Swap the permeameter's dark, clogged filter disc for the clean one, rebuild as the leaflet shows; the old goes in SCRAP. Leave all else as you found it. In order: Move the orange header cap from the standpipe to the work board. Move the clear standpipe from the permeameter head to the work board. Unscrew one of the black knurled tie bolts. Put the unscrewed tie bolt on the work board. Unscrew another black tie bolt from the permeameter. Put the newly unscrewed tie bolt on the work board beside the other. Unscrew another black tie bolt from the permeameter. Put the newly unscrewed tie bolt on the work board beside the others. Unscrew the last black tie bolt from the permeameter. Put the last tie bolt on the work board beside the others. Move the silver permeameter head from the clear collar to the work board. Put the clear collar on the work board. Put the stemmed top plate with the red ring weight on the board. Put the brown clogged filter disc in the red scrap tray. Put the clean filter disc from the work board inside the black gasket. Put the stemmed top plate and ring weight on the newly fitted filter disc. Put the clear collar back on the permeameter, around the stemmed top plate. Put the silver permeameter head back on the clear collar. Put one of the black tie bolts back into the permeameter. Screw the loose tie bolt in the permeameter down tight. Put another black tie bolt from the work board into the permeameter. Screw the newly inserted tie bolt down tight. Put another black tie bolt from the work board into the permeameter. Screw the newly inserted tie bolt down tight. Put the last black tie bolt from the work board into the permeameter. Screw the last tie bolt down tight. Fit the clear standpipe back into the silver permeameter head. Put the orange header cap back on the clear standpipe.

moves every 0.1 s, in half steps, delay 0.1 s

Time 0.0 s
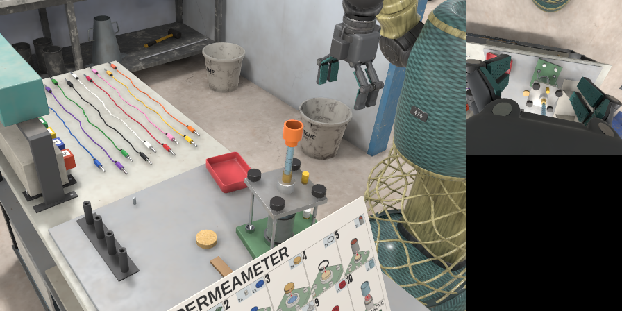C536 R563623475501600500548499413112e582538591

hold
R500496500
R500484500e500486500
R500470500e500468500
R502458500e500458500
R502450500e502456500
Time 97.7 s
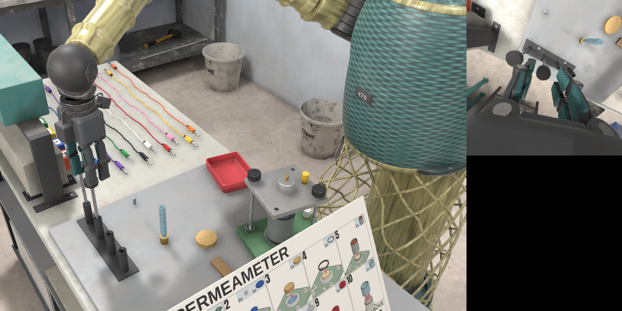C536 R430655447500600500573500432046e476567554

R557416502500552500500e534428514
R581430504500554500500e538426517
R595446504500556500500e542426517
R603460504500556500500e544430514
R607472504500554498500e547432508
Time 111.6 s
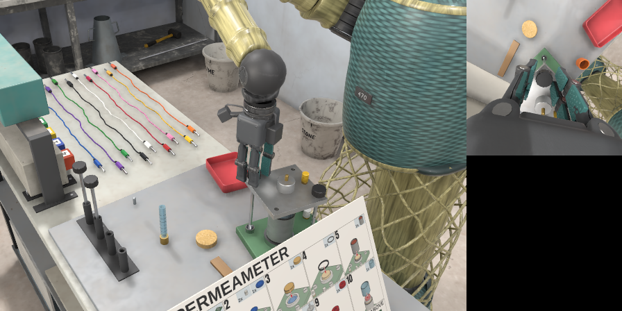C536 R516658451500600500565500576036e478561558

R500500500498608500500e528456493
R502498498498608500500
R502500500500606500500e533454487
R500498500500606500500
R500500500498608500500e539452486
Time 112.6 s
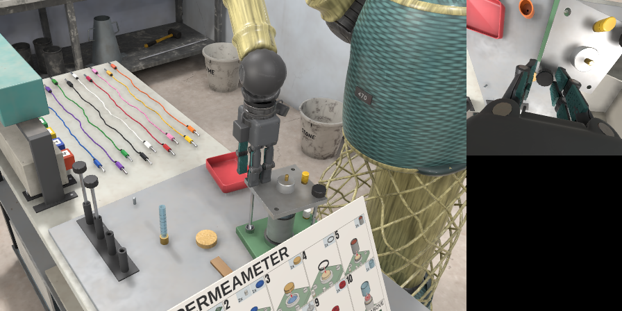C536 R516658451500600500535500406036e499534550

R500498500500618502500e575446468
R500498500500616502500
R502500500500616500500e584452462
R502498500498616500484e584458460
R500498500500556500500
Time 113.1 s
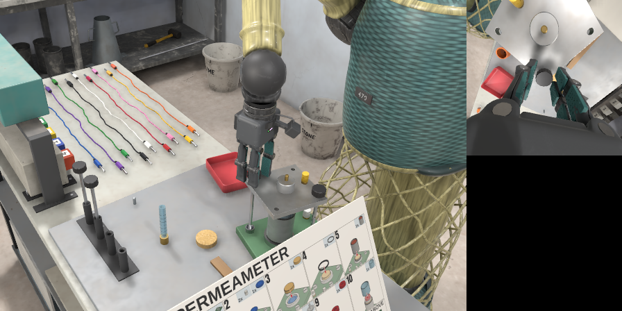C536 R516658451500600500432500427036e520520541

R500500500500458500500e467514515
R500500500500398500500e422538537
R500500500500382500500
R500500500500380498500e410556541
R500500500502378498500e410564539
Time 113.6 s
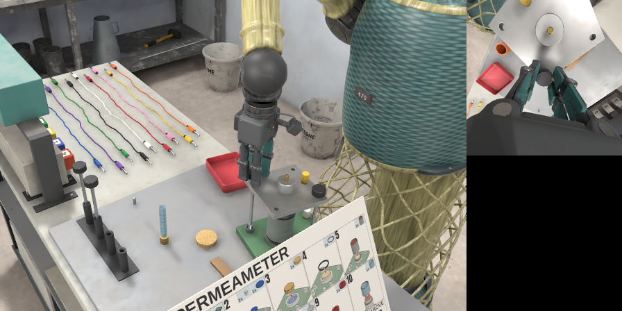C536 R516657451500600500458500409026e514523544

R500500500502380498500e419566535
R500500500502380498500
R500500500502382498500e435562525
R500500500502386500500e439562522
R500500500502388500500
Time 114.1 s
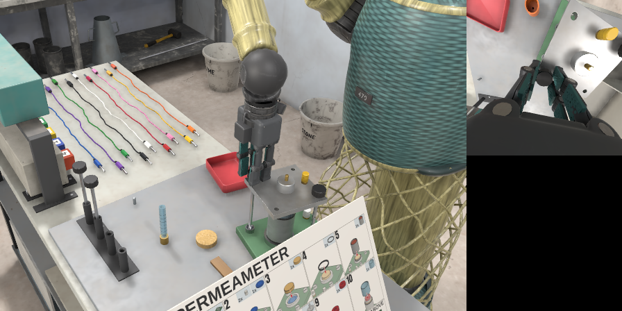C536 R516657451500600500564500423026e494539553

R500500502502390500500e459554515
R500500502502392500500
R500500502500394500500e465550512
R500500502502394500500e466550510
R500500502502394500500
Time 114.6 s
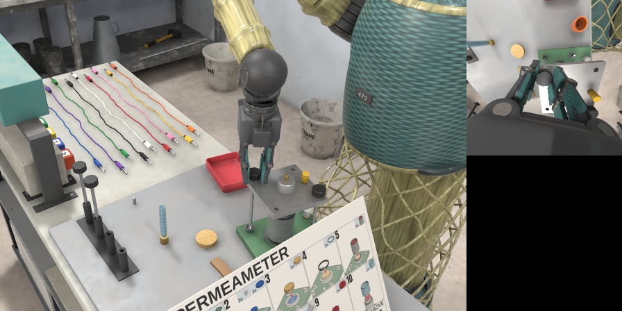C536 R516657451500600500599500517026e483553557

R500500502502394500500e474544508
R500500502502394500500
R498500502502396500500e479542504
R498500500502398500500
R498500500502398500500e483538503
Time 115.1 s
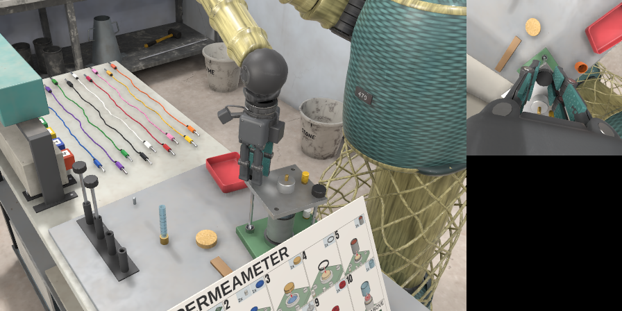C536 R517657451500600500539501592026e476565559

R498500500502398500500
R498500500502398500500e486536502
R498500500502398500500
R498500500502398500500e488532498
R500500500502398502500e488534498
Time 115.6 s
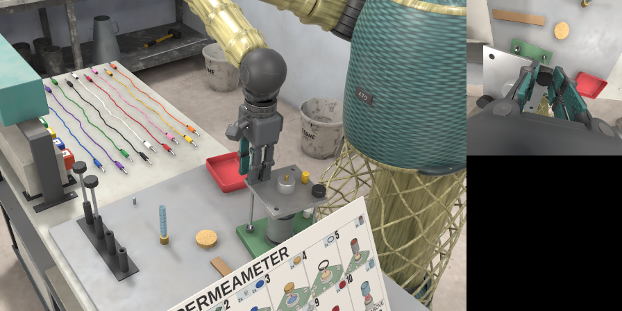C536 R517657451501600499446501584026e472575560

R500500500502398502500
R500500500502398502500e492528497
R500500500502416502500
R500500500502458502500
hold
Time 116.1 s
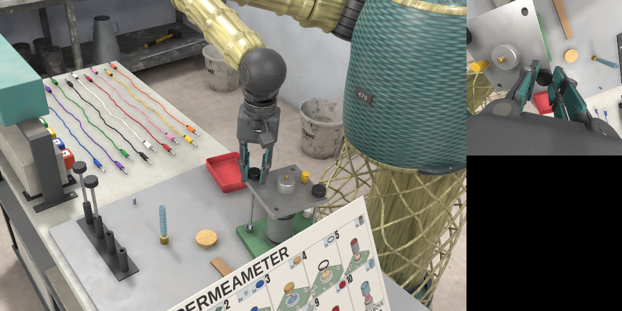C536 R516657451501600500400501508026e469583561

hold
R500500500500542502510e504488499
R500500500500586502500
R500500500500602500500e511470498
R502498498500602500500e509474497
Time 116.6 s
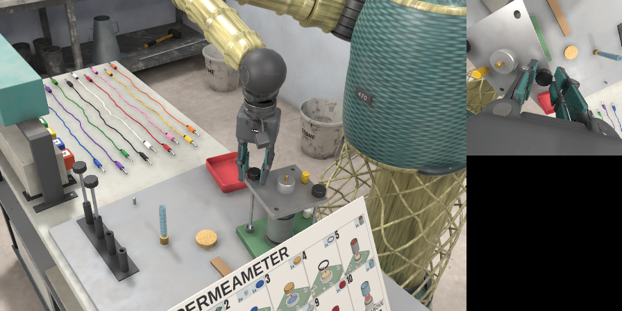C536 R516657451500600500406500534037e470580560

R500500498500602502500
R500500500500602502500e513466496
R502500500498602500500
R500500500498602500500e512470500
R500498500500602500500
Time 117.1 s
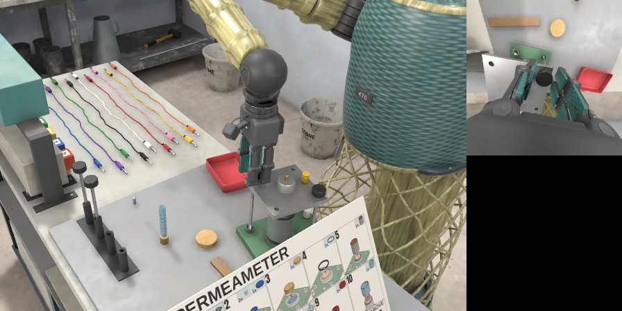C536 R516658451500600500475500597037e473572560

R502500500500602500500e515466496
R500498498498602500500
R500500500498604500500e519464495
R500498500500606500500e521462494
R502498500500606500500e524460492
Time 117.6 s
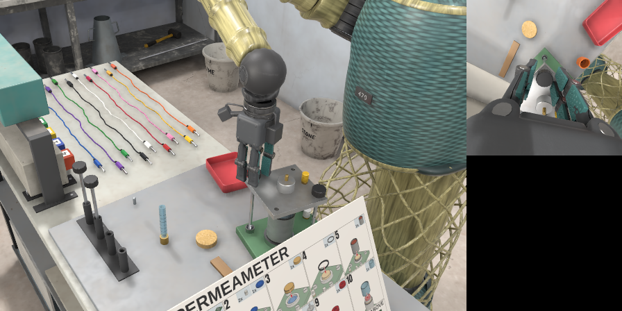C536 R516657451500600500567500574037e477562559

R500498500500606500500
R500500500500606500500e530454491
R500500500500606502500e530456489
R500500498500606502500
R502498500498608500500e541448487
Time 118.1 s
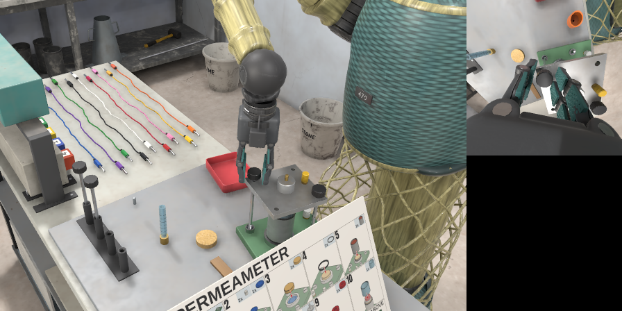C536 R516658451500600500598500482037e485550556

R502498500498612500500e543450487
R500498500500612500500
R500500500500612500500e555444477
R500498498500614500500e557446477
R500498500498616500500e564446472
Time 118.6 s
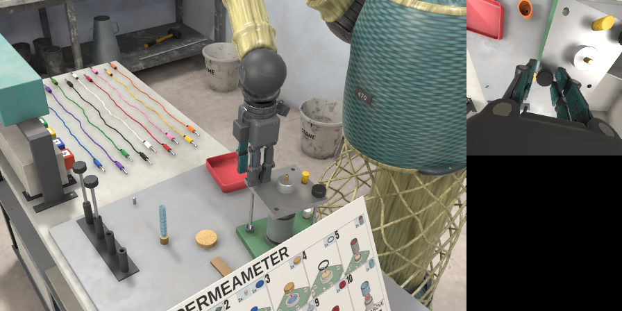C536 R516657451500600500533500406037e498535551

R500500500500616502500e570446470
R502500500500616502500
R502498500500616500500e584450462
R500498500500614500484e581458463
R498500500500546500500
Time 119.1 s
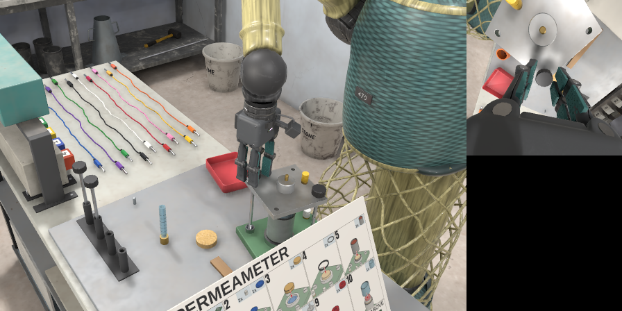C536 R516657451500600500430500429037e519520542

R500500500500450500500e462518520
R500500500500396500500e420540539
R500500500500382500500
R500500500500380498500e414556540
R500500500500380498500e414562538
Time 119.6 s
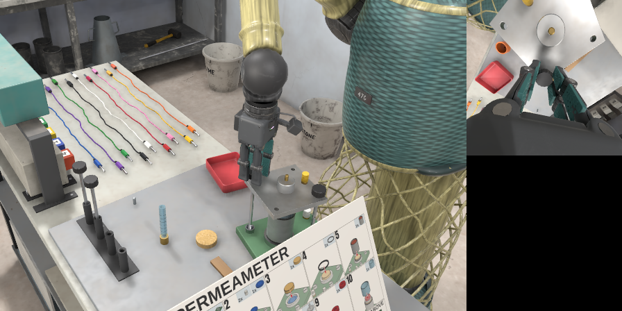C536 R516657451500600500460500408026e512524545

R500500500500382498500e423564533
R500500500502386498500e432564529
R500500500502388498500
R500500500502388498500e446558519
R500500500502388500500e450558518
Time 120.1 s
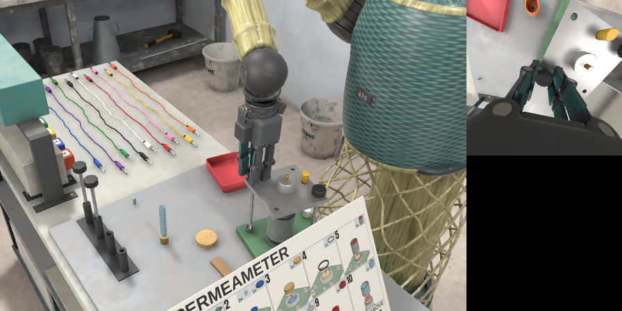C536 R516657451500600500564500423026e493540553

R500500500502390500500
R500500500502392500500e463550512
R500500500502394500500e464552510
R500500500502394500500
R500500500502392500500e474544508
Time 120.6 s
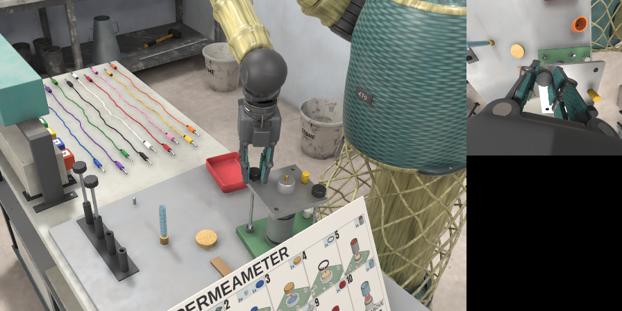C536 R516657451500600500599500517026e482555557

R500500500502392500500
R500500500500396500500e479540506
R500500500500398500500e479542506
R500500500502398500500e481538505
R500500500502398500500e483536503
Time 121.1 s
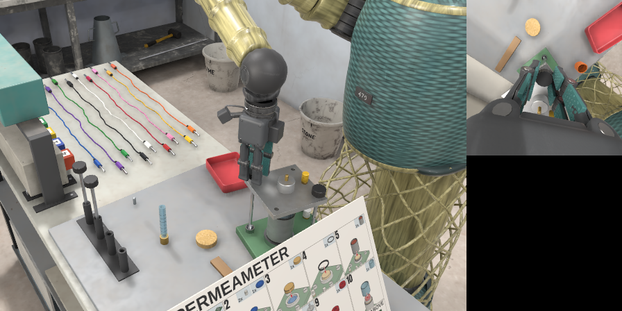C536 R516657451500600500539500592026e475566559

R500500500502398500500e483536503
R500500500502398500500
R500500500502398500500e488532500
R500500500502396500500
R500500500502396500500e490530498
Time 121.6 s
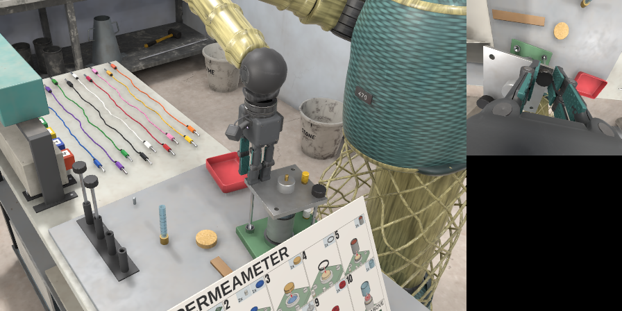C536 R516657451500600499446501584026e471576560

R500500500502398500500e490532498
R500500500502398500500e492528497
R500500500502418502500
R500500500502458502500e499510496
hold
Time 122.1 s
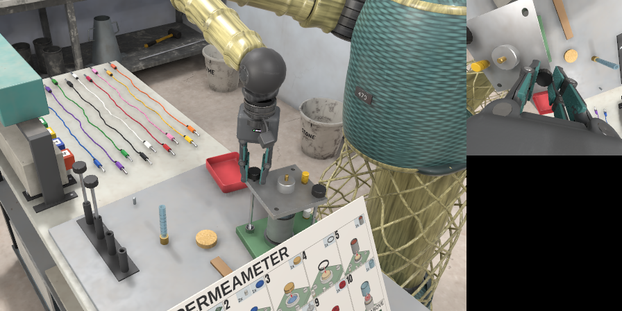C536 R516657451501600499400501508026e469583561

hold
hold
R500500500502544502510
R500500500500588502500e509472497
R500500500500604502500e509472497
